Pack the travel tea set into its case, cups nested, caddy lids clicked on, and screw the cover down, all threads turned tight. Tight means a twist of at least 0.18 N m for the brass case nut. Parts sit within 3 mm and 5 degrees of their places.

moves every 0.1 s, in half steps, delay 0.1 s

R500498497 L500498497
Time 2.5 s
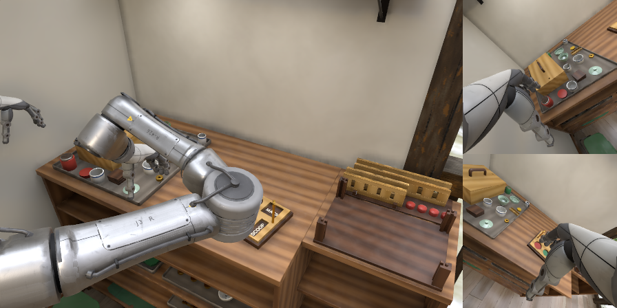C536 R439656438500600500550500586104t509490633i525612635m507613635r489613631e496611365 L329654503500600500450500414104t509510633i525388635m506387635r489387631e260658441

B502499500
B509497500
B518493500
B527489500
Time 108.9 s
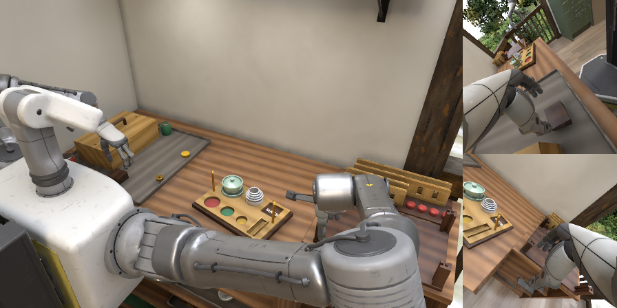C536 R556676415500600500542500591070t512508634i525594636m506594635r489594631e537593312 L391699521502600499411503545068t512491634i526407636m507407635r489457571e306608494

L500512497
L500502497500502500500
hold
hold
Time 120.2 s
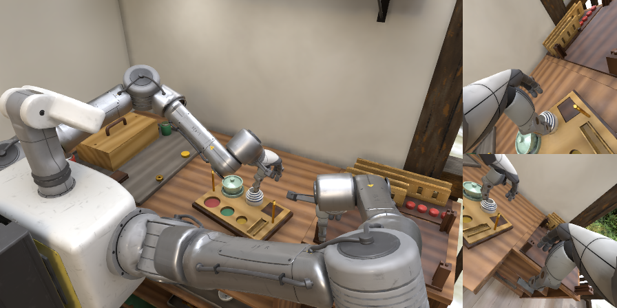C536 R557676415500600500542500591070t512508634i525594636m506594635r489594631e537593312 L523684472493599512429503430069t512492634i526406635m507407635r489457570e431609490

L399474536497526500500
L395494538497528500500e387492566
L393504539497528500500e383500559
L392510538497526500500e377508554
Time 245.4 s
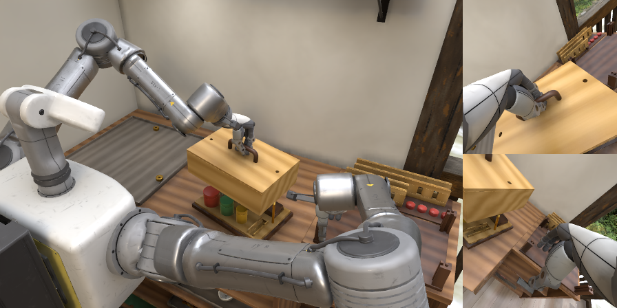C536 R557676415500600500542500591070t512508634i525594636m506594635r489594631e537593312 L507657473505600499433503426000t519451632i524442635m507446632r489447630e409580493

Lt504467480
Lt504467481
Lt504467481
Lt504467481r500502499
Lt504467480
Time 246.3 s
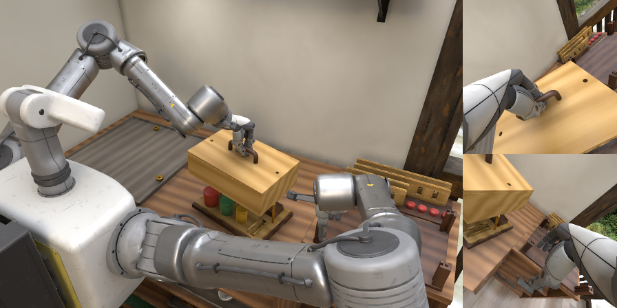C536 R557676415500600500542500591070t512508634i525594636m506594635r489594631e537593312 L506658473505600499433503426000t519450632i524442635m507446632r489447630e409581493

Lt504467480
Lt504467480
L496496499499500499500t504467480
L493496499497502497500t504467480
L490498499494502494500t504467480
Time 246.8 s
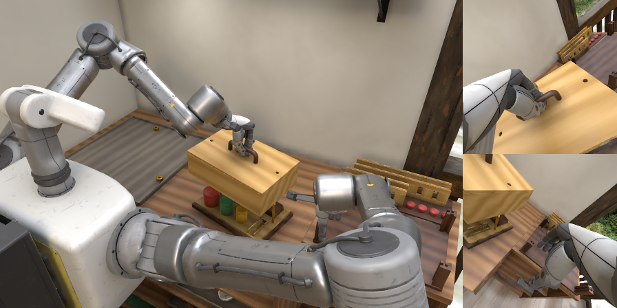C536 R557676415500600500542500591070t512508634i525594636m506594635r489594631e537593312 L506658473506600499433503426000t519450632i524442635m507446632r489447630e409581493

L490502499493502493500t504467480
L493520499493502496500t504467480
L496536499t504467480
L496548499499500499500t504467480
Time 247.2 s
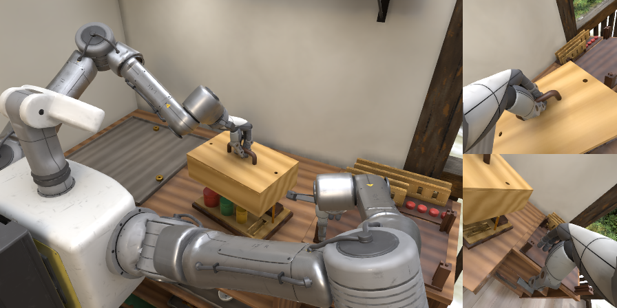C536 R557676415500600500542500591070t512508634i525594636m506594635r489594631e537593312 L505660473509599494432502426000t519450632i524442635m507446632r489447630e406584497

L496548499t504467480e516532510
L496546499t504467480e516530507
L497540497t504467480e517530505
L496538499t504467480e514530505
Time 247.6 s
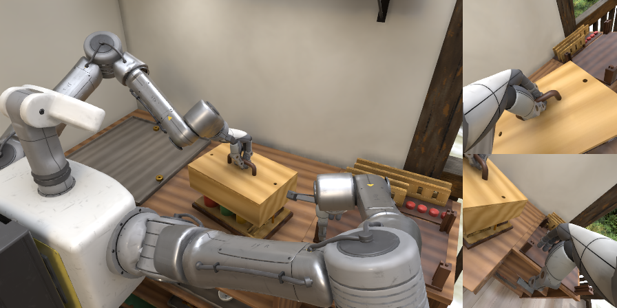C536 R557676415500600500542500591070t512508634i525594636m506594635r489594631e537593312 L505671473509599493432501426000t519450632i524442635m507446632r489447630e409591499

L497532500t504466480r500502499e511526505
L496530499t503466480e511526505
L496526499t503466480e510522504
L496518499t503466480
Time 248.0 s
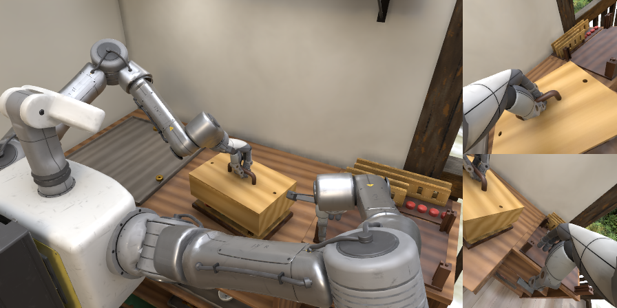C536 R557676415500600500542500591070t512508634i525594636m506594635r489594631e537593312 L505679473509599493432501426000t519450632i524442635m507446632r489447630e411596500

L497510500t503466480
Lt503466480
Lt503466480
Lt503466480
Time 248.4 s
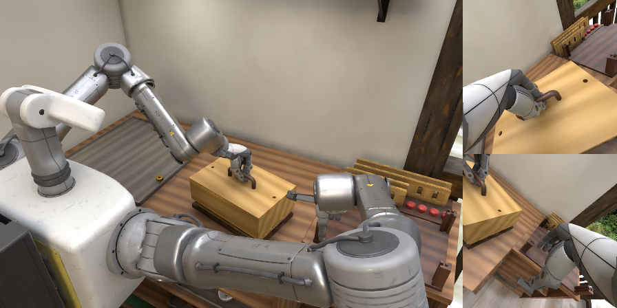C536 R557676415500600500542500591070t512508634i525594636m506594635r489594631e537593312 L505682473509599493432501426000t519450632i524442635m507446632r489446630e412599501

Lt503466480
Lt503466480
L497498497t503466480
L497500497t503466480
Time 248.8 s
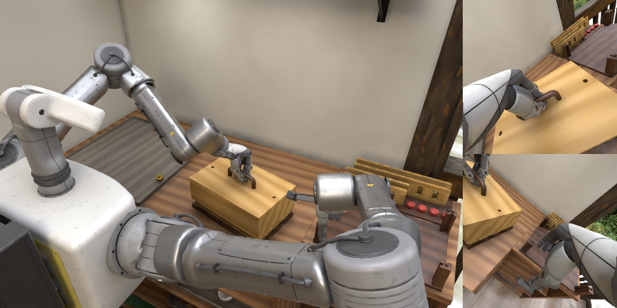C536 R557676415500600500542500591070t512508634i525594636m506594635r489594631e537593312 L505682473510599493432501426000t519450632i524442635m507446632r489446630e412599501

L497502497501498501500t503466480r500502500
L499502499t503466480
L499504499t503466480i496524487
L497504500t503466480r500504499
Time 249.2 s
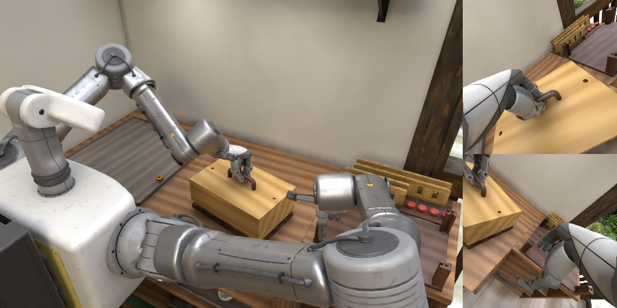C536 R557676415500600500542500591070t512508634i525594636m506594635r489594631e537593312 L505684473509599494433501426000t519450632i524442635m507446632r489446631e413600501

L496504499501500499500t503466480
L496502499t504467480i496523488
Lt504467481
Lt504467480
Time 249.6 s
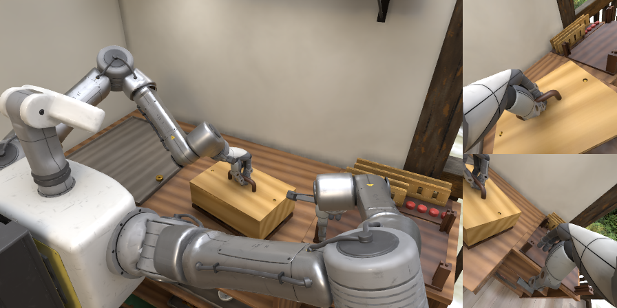C536 R557676415500600500542500591070t512508634i525594636m506594635r489594631e537593312 L505685473509599494433502426000t519450632i524442635m507446632r489447631e413601501

Lt504467480r500503499
Lt504467480
Lt504467480
L497494500500500500500t504467480r500502499
L497496500499502501500t504467480
L499502499t504467480
L499508499t504467480r500503498
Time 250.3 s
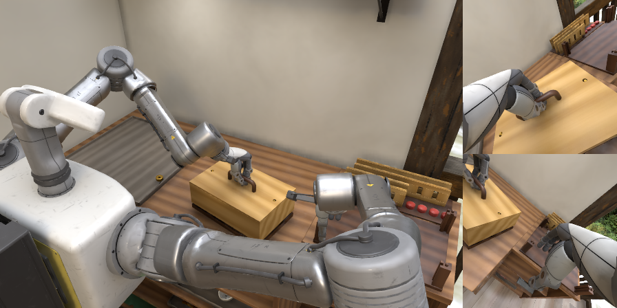C536 R557676415500600500542500591070t512508634i525594636m506594635r489594631e537593312 L505686473509599494432501426000t519450632i524442635m507446632r489446632e413601501

L497510500t504467481
L497506500t504467481r500504498
L496502499t504467481
Lt504467480
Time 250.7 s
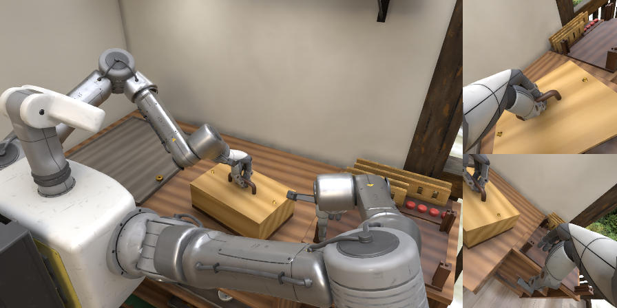C536 R557676415500600500542500591070t512508634i525594636m506594635r489594631e537593312 L506688473508599493432501426000t519450632i524442635m507446632r489447631e414603502

Lt504467480
Lt504467480
L497498500t503474487i497518492m499505498r500502499
Lt501491496i499506498m500502499r500501500
Lt500501500i501500500m500499500r500499500
